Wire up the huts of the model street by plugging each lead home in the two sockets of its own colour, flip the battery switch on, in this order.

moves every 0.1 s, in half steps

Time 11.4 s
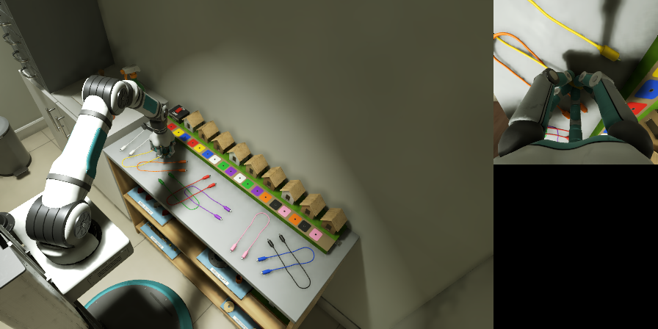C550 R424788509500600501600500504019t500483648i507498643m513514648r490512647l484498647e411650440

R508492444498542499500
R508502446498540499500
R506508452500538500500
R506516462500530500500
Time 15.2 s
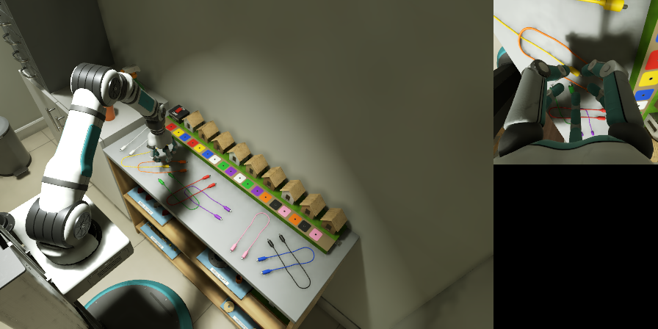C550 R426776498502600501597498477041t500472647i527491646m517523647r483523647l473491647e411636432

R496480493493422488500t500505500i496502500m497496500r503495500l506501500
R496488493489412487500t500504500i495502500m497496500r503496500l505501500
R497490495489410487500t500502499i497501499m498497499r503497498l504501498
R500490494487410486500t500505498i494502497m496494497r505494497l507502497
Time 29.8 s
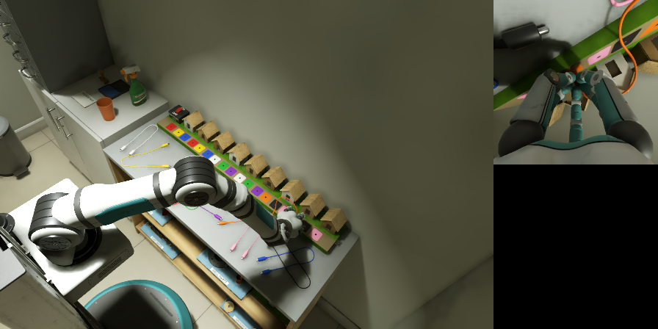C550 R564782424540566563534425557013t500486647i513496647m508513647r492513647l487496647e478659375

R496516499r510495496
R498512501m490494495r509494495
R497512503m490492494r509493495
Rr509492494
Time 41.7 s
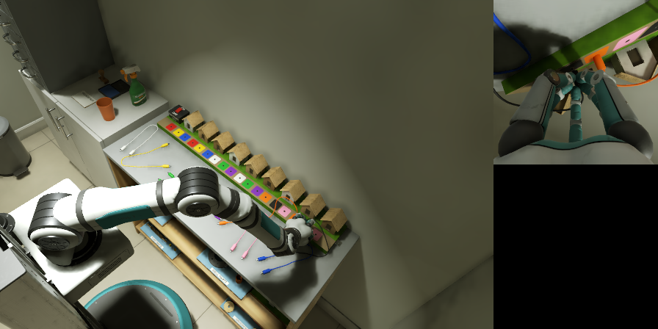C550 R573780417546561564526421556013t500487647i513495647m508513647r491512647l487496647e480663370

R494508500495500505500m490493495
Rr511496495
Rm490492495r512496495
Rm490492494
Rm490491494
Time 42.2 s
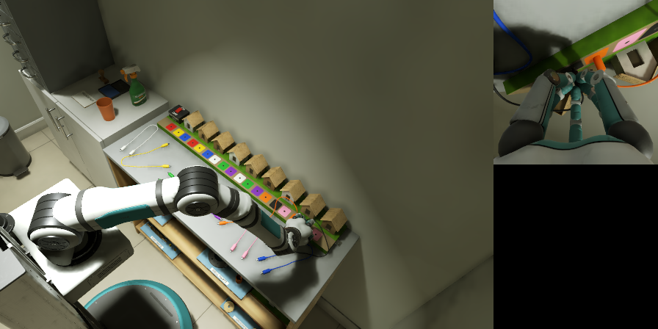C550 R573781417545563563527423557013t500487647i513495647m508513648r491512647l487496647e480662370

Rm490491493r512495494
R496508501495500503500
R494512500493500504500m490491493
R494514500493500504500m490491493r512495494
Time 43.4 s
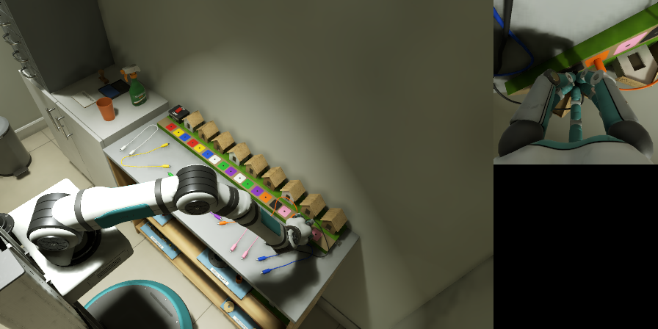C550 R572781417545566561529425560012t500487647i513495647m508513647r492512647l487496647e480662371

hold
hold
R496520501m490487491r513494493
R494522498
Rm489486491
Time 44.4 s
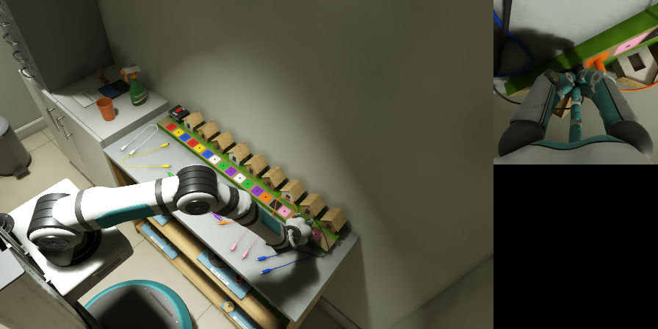C550 R572782417544566561529425560011t500487647i513495647m509511647r492511646l487496647e480663371

Rm488486491
R494516498r513494494
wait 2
R498508501499500502500t500499500i501500500m488487490r512495493l499500500
R499500502504500499500t500496500i504499500m490490491r510498494l496499500
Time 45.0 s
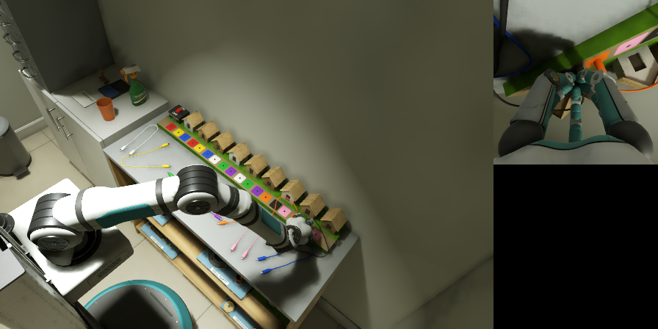C550 R573782418544566561529425560011t500486647i513495647m509510647r492510647l487496647e480663371

R499498502505500497500t500492500i507498500m493495491r507503494l493498500
R496496499505500497500i507498500m494498492r505506495l493498500
Rm494500493r504507496
Rt500498500m495502496r504507498
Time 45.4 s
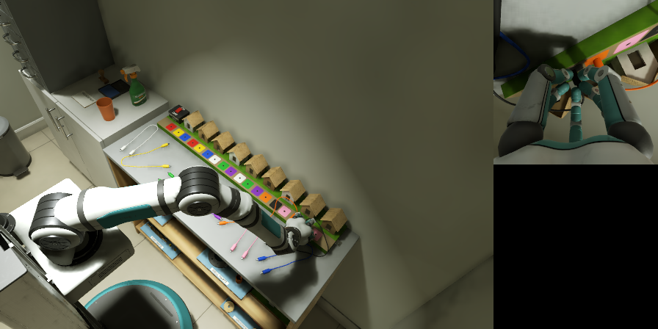C550 R573782418546563563528423557016t500479647i519493646m509509642r493513642l481494646e480663371

Rm496503498r502507500
Rm497504500r501506502
R497492497m498504501r500506503
R480480482501502504500m499504502r499505503
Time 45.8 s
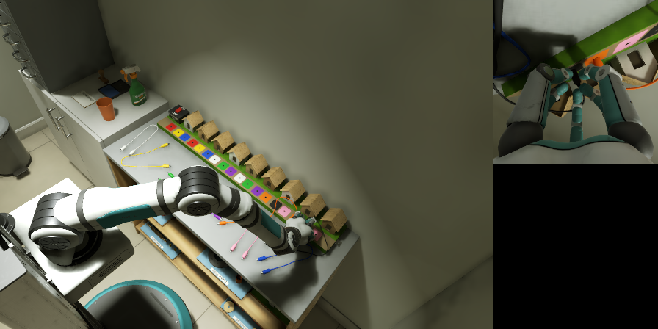C550 R573781418546563563528423557021t500478647i521493647m508514642r492517643l479493647e480662370

R457466466503504511500m501504502r498505503
R432456459511508530500m504503503r497501502
R413458463518510548500m505502503r496498501
R409466476521510561500
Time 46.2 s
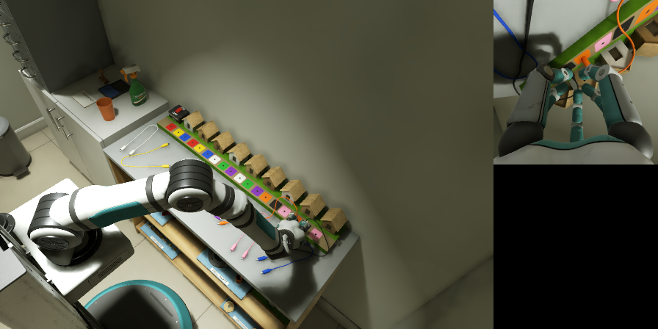C550 R560773410536566566546426549027t500478647i521493647m510517645r489520646l479493647e476650365

R416476488520508567500m503500501
R422480498510506571500r499499500
R425484501502504573500m501500501
R428486506489502574500
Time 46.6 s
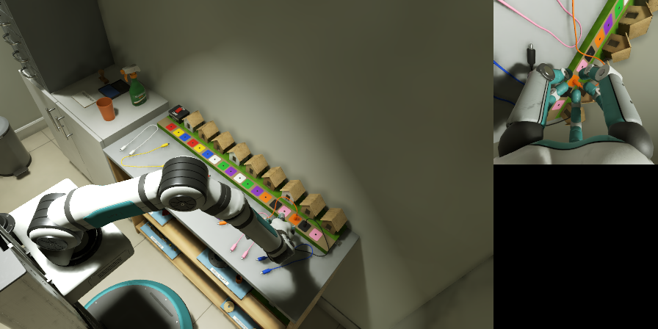C550 R542769409506571570579454540028t500478647i521493647m513517646r487518646l479493647e474646363

R432488509477502573500
R434488514464502567500
R436490516453502560500
R435492520440504555500
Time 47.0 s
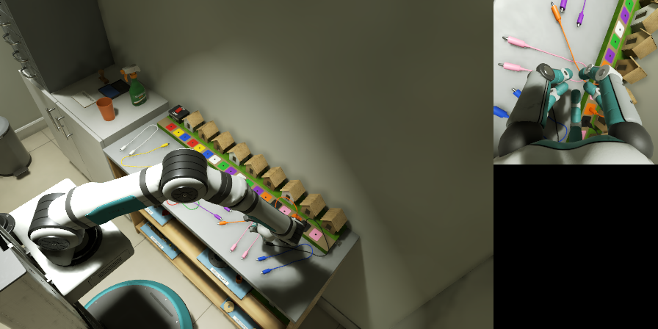C550 R528767411470579553591506542028t500478647i521493647m513518647r487518646l479493647e474646370

R434496524427504549500
R433500526422502537500
R433506526421502527500
R439514521436500516500
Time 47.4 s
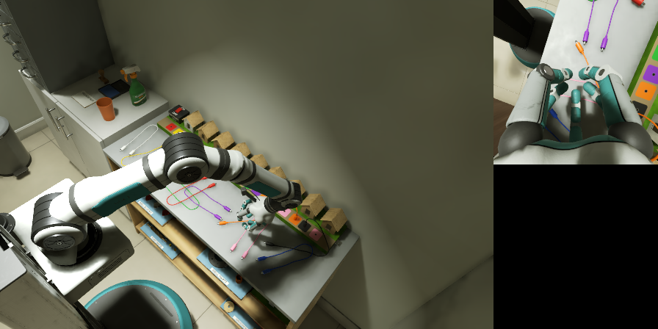C550 R513767415447585509584550523028t500478647i521493647m513518647r487518646l479493647e472649385

R451522514456498509500
R470518505478496505500
R487506501493498502500
hold
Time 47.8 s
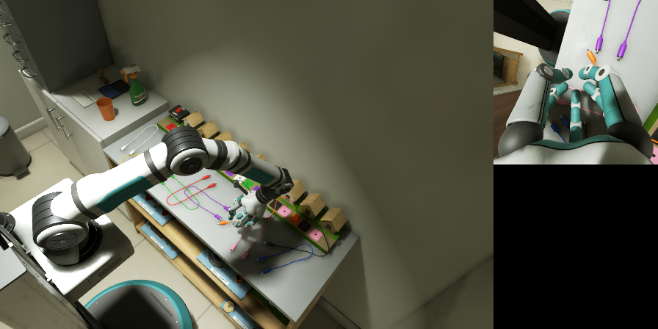C550 R506771417444582491581557513028t500478647i521493647m513518647r487518646l479493647e471652392

hold
hold
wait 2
R498500499
hold
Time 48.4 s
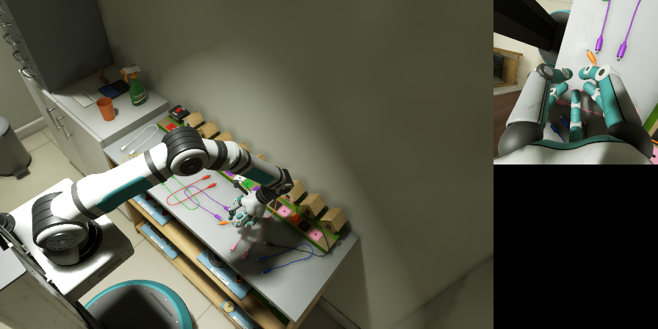C550 R506771417444582491581557513028t500478647i521493647m513518647r487518646l479493647e471652392

hold
hold
R472530520
R447560538501500498500
R447570538501500496500
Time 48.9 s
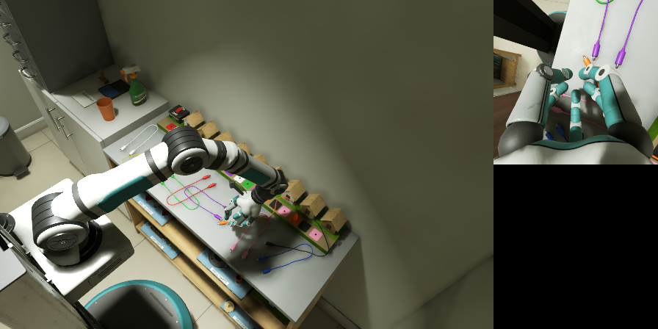C550 R501777421444582491581557513028t500478647i521493647m513518647r487518646l479493647e470654396

R464560528
R478550515501500498500
R488538507
R496524501
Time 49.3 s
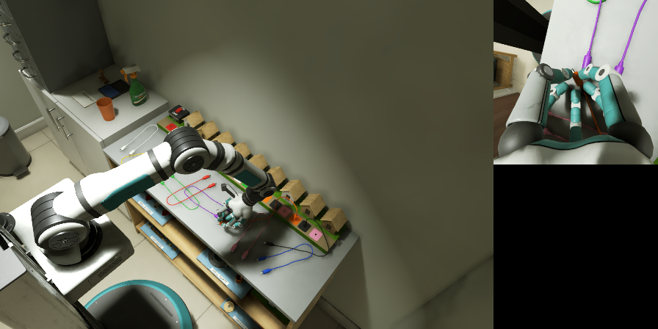C550 R496789425445583491582556514028t500478647i521493647m513518647r487518646l479493647e470660400

R500512500
Rm500501500
hold
Rm500503501r500502502
Rm501504501r500503502
Rt500502500i498501500m499502501r501502502l502501500
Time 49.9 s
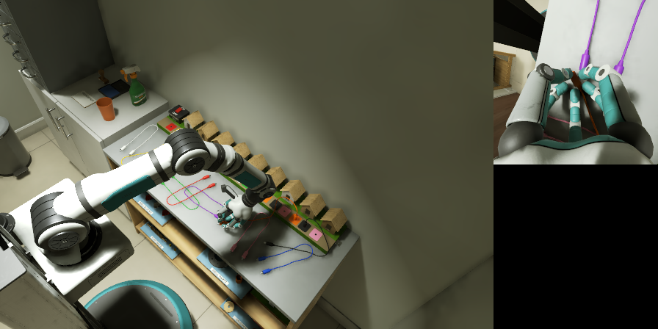C550 R496790425445583491582555514025t500478647i521493647m512515646r487515646l479493647e471661400

R497502497500500500500t500505500i495502500m497498501r502499501l505502500
Rt500505500r503498501
Rt500505500i495502500m497498501r503498501l505502500
Rt500505500i495502500m497498501r503498501l505501500
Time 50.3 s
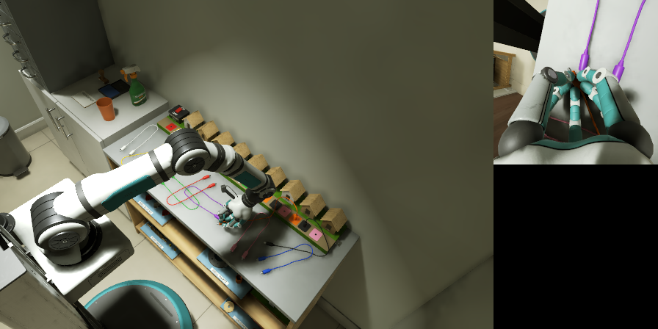C550 R496790425446583491582555514016t500484647i516495647m510512646r490512646l484495647e471661400

Rt500502499i496501498m498498499r503499499l504501498
Rt500502498i495501497m497497497r503498497l505501497
Rt500501500i499500500m498500500r502500500l501500500
Rr502500501
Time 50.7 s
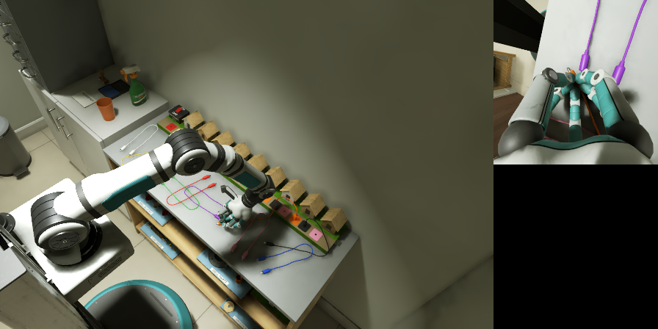C550 R496791425445583491582555514012t500486646i512496646m509511646r490511646l488496646e471661400

Rr503500501
hold
Rm497500500r503500500
hold
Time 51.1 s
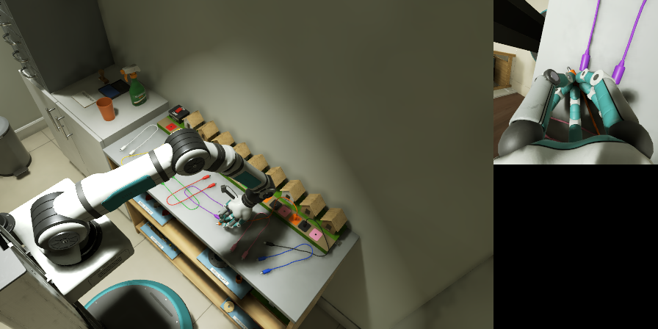C550 R496790425445583491582555514012t500486647i513496647m509510647r491510647l487496647e471661400

Rr504500500
hold
R498496499m496501499r504501499
R498488499
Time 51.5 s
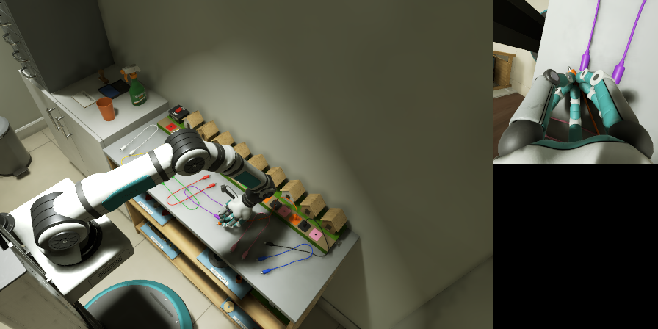C550 R496790425445583491582555514012t500486647i513496647m509511648r491511648l487496647e471661400

R498474499502500499500
R501452498507500498500m496500498r504500498
R505438495520498495500
R512438495545492487500m495499498r505499498
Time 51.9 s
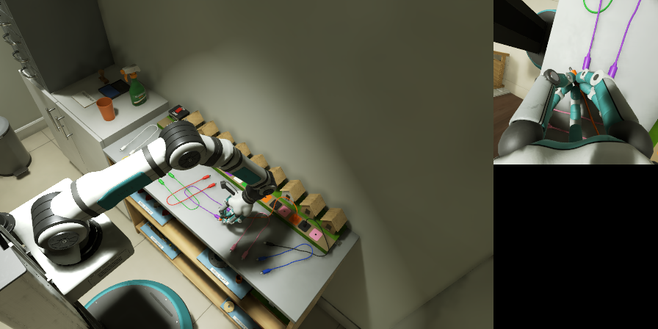C550 R497780425448586500584551521012t500486647i513496647m509512647r491511647l487496647e469652397

R519448497565486480500
R527462501568482470500r505499498
R533474509562480462500m495499498
R535482517551476454500
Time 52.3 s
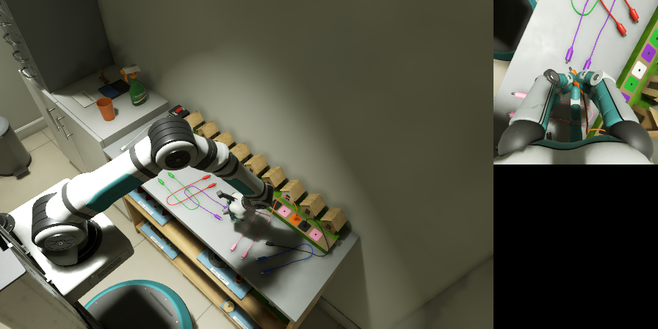C550 R504773427467588535586514548012t500486647i513496647m509511647r491511647l487496647e466638386

R538486522540474449500r506499498
R542488528529472444500m494499498
R547492533522470442500
R551494540514468440500
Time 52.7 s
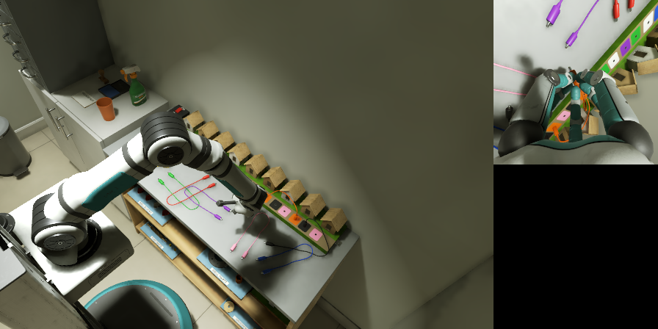C550 R514771434494587549570469564012t500486647i513496647m509511647r491511647l487496647e463633384

R558498548506466439500
R562504555499468442500
R566514565495470447500r507499497
R555520560498478462500
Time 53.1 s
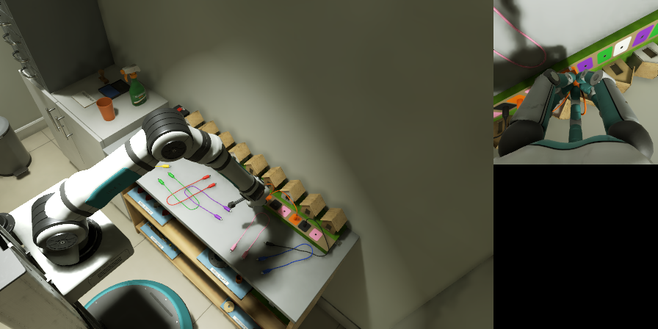C550 R528773447517585549538448577012t500486647i513496647m509511647r492511647l487496647e463636390

R537528547499486479500m493498498
R520520526
R506508510
Rm493498497
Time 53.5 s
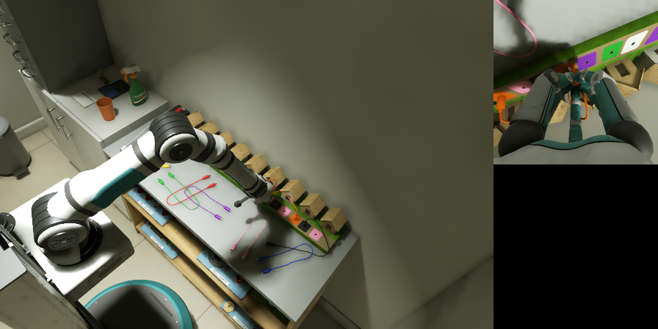C550 R532777452520584550532446578011t500486647i513496647m508511647r492511647l487496647e465642394

hold
Rr507499498
Rm493499497
R500498500
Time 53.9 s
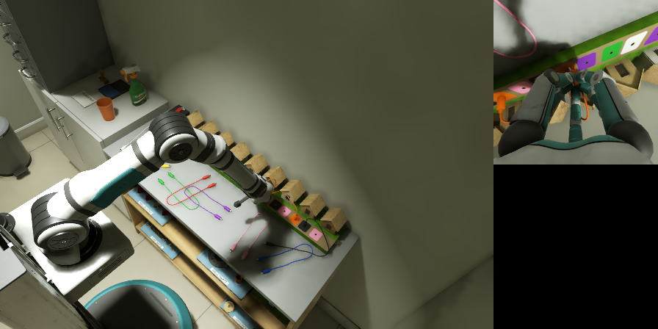C550 R532777452520584550532446578011t500486647i513496647m508511647r492511647l487496647e465642394

R510500501
R522502502m493499497r508499497
R522504504
R513504505
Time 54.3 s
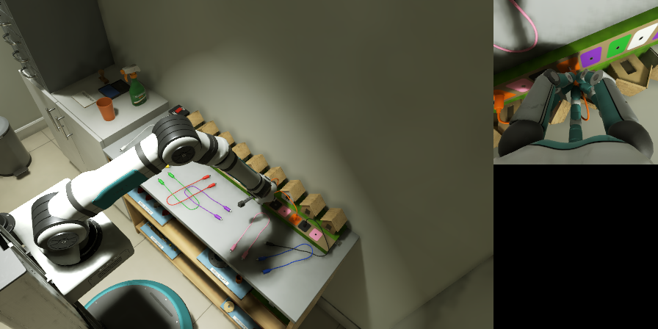C550 R536778453520584550532446578011t500486647i513496647m508511647r492511647l487496647e466645394

R507504506m492499497
R503504505502498499500
R500502500511498497500
R498502493520500493500
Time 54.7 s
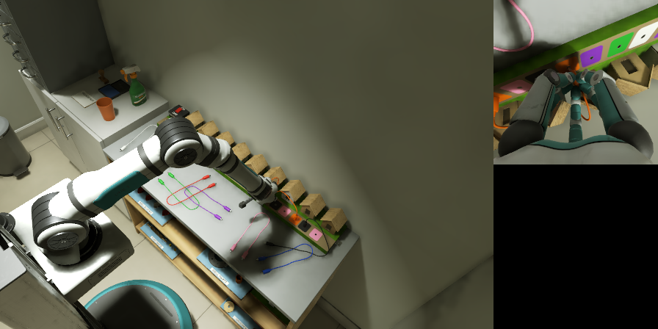C550 R537779454521581554530442576011t500486647i513496647m508511647r492511647l487496647e467647394

R497504489525500490500
R495506488530500487500r508498497
R495506486532500488500
R495506486530500487500
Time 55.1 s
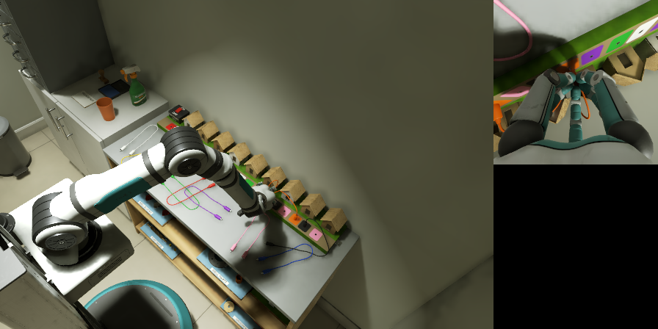C550 R537780452527566570525425561011t500486647i513496647m508511647r492511647l487496647e471650390

R495508488521500491500m491498496
R494508490505500495500
R495506495498500501500
hold
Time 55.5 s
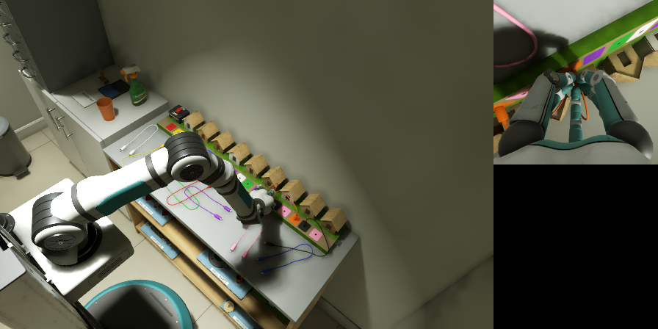C550 R536781450529562573523421557012t500486647i513496647m508512647r492511647l487496647e473652388

hold
R494506498496500501500
R492510498491500504500r509497496
R492512498488500505500m492496496
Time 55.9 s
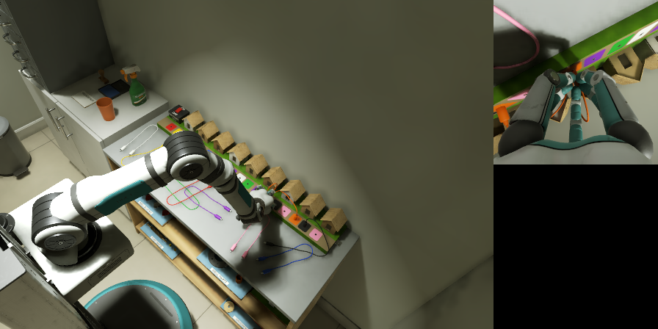C550 R536781450528564571524423560013t500486647i513496647m508513647r492513647l487496647e472652388

R494514498489500503500
R496514499m492495496r509495495
R496514499m492494496
R496514499r509494495
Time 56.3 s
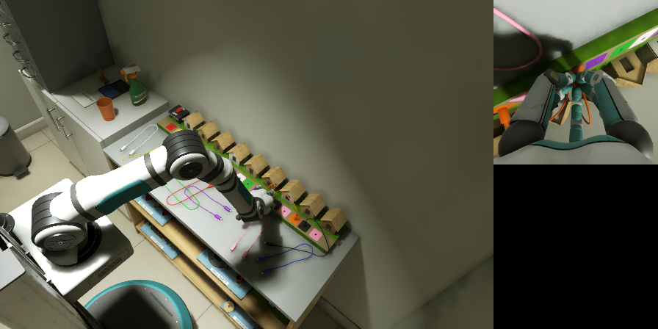C550 R536782450528566569524425562015t500486647i513496647m508514648r492514648l487496647e472652389

R498512501497500503500m491492495r509493494
Rr509491494
Rm491491494
Rm491491494r509491494
Rm491491494r509490494
R496512501498500501500t500498500i502500500m492492494r508492494l498500500
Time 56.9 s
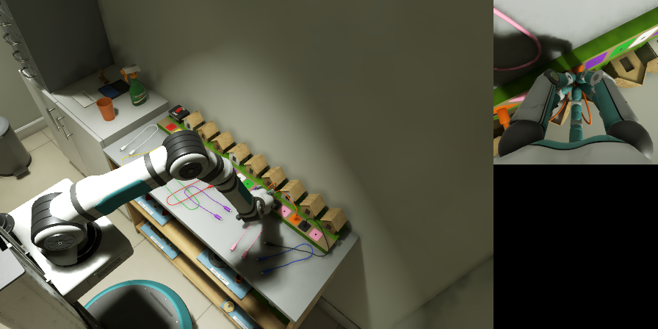C550 R536782450528566570524425562013t500486647i513496647m508513647r492513647l487496647e472652389

R496504501500500500500t500495500i505498500m494495494r505495494l495499500
R498498501504500499500t500492500i508497500m497499495r502499494l492498500
R498496501504500499500m498500495
R496492499504500499500m499502497r501502496
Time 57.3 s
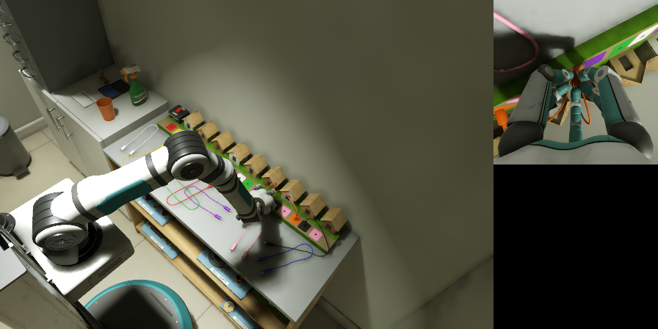C550 R536782451528564571524423559017t500479646i519493646m508512643r491512643l481494646e472652389

Rm500503499r500503499l498499500
Ri501500500m501504501r500504501
Rm504504503r499504502
Rm504503504r498504503
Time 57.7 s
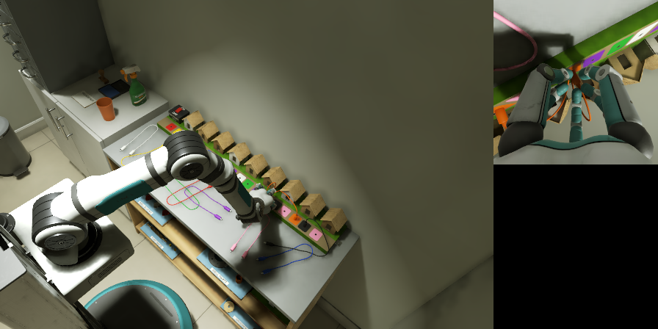C550 R535781450529563572524423559023t500478647i521493647m510516644r491515643l479493646e472652389

Rm504502503r497504503
R497496495r497503503
R483482477499500502500r497502502
R467466458498500508500r498500501
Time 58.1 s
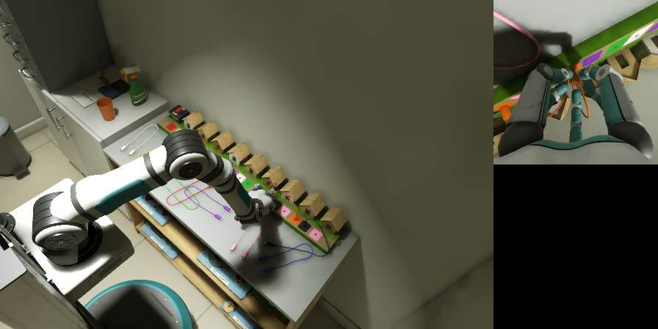C550 R533779447528564572525423559027t500478647i521493647m513517646r488518646l479493646e472650388

R450456456494488515500
R437460465489474520500
R437472479482464522500
R444482492475458518500
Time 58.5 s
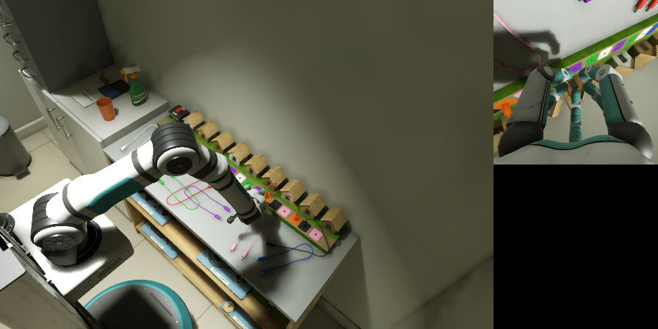C550 R521772441505573568522433571027t500478647i521493647m513517646r487518646l479493646e468640383

R451486499467456514500
R453488504463456509500
R452490508456454503500
R453490515451454498500
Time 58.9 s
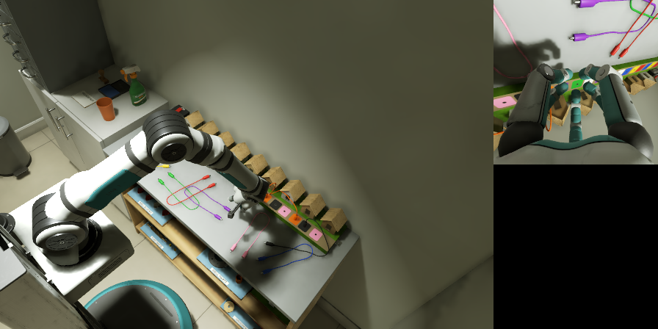C550 R510771441483589542499457590027t500478647i521493647m513517646r487518646l479493646e463636388

R454490517447454490500
R454494519444454483500
R455496521444454477500
R452498525445454471500
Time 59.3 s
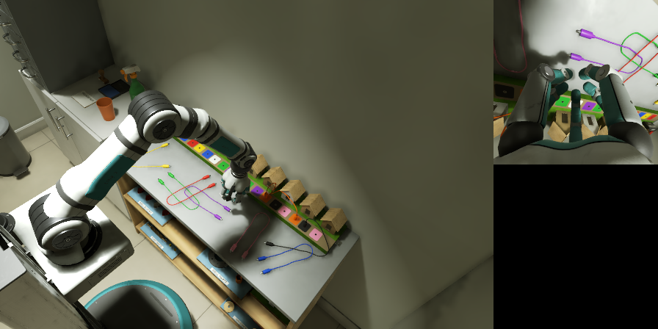C550 R501770444489599499465497594027t500478647i521493647m513517646r487518646l479493646e454633401

R450500524448452464500
R446502523451450458500
R446504523456448455500
R449510522464448457500
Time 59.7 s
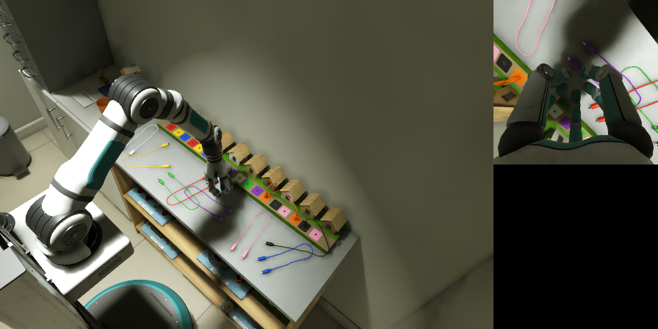C550 R491771448524592468440540569027t500478647i521493647m513517646r487518646l479493646e440633416

R456516519472454464500
R466524510482466475500
R481522503489480485500
R492512498
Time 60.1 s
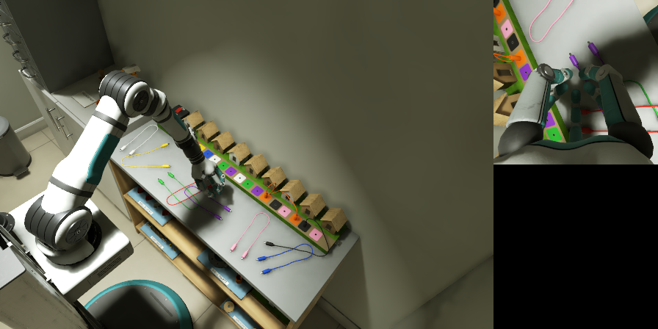C550 R485775450546582465435558550027t500478647i521493647m513517646r487518646l479493646e431637425

hold
R501498498
hold
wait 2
R502498494
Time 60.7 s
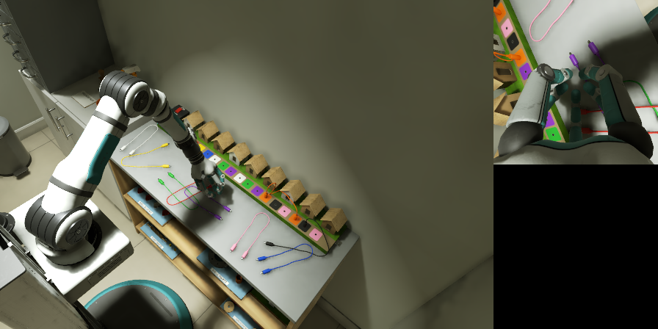C550 R485775451546582465435558550027t500478647i521493647m513517646r487518646l479493646e431637426

hold
hold
hold
R525520482
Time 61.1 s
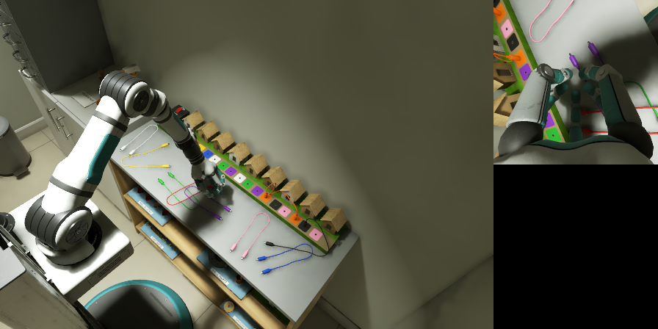C550 R485775450546582465435557550027t500478647i521493647m513517646r487518646l479493646e431637425

R546540465
R547550461
R534546474
R519540484
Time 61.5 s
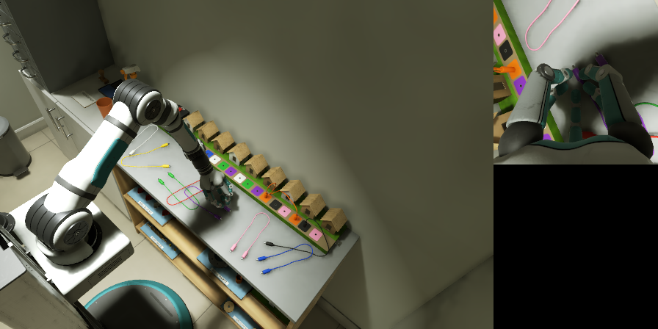C550 R494785444545582465435557550027t500478647i521493647m513517646r487518646l479493646e439644426

R509534490
R503522495
R502510499
R501504498500498500500
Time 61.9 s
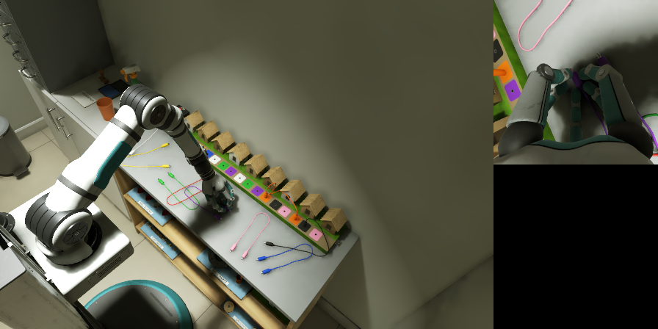C550 R495790443546582465435557550026t500478647i521493647m513516646r488517645l479493646e441648427

Rm500502501r499501501
Rm500503501r499502502
hold
Rt500502500i499501500m499502501r499502502l501500500
Rt500505500i495502500m497499501r501499501l504501500
Rt500505500r502498501
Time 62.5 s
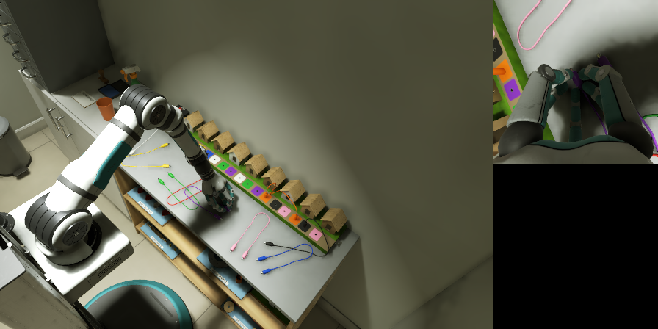C550 R495790443546582465435557549023t500480647i520494647m512515646r488515646l480493646e441648427

Rt500505500i495501500m497498501r502498501l504502500
Rt500505500i495501500m497498501r503498501l505502500
Rt500502500i498500500m499499500r501499500l503501500
Rt500502498i496501497m497498497r503497497l504501497
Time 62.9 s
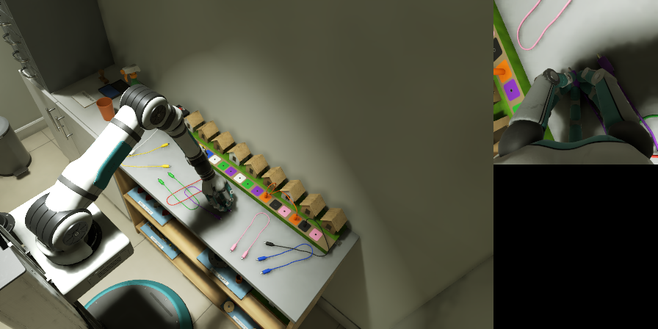C550 R496790443546582465435557549014t500486647i514495647m510512647r490512647l485495647e441648427

Rt500502498i496502497m497497497r503497497l504501497
Rt500504498i494502497m496496497r505496497l505502497
hold
Rl503501499
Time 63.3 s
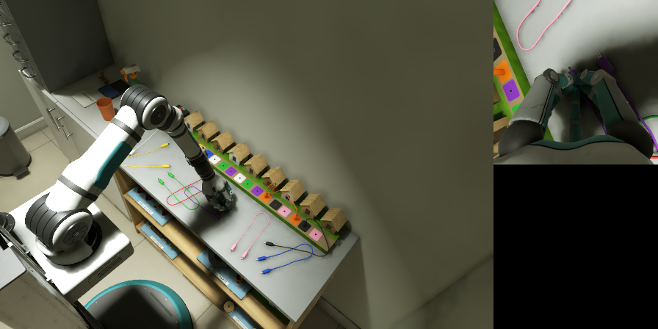C550 R496791443546582465435558549010t500488645i511496645m509510645r491510645l489496644e441648427

hold
hold
R499488498
R499476498502500499500
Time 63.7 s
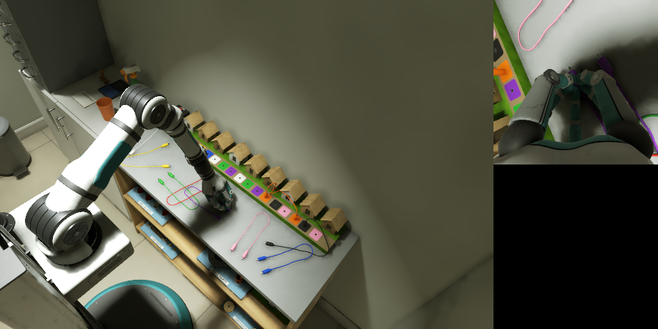C550 R495789443546582465435558549010t500488645i511496645m509510645r491510645l489496644e440647427

R501458496507502498500
R504444493513510497500
R511440490530528495500
R517446490549546496500
